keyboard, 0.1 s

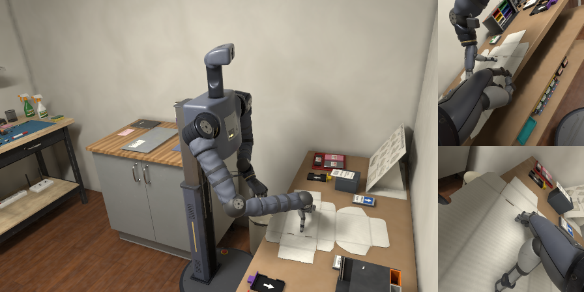R 329 985 1266, 1 100 0, 34 -1 94, 96, tips 11 -27 114, 21 120 115, 1 125 114, -13 122 111, -28 118 92. L 131 956 1373, 7 99 -12, -56 14 82, 0, tips 33 -78 95, 29 -110 121, 5 -40 64, -9 -38 58, -22 -37 55. Base. Camera 1789, -3 41 91, 100 7 0

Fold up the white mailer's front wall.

L> f1
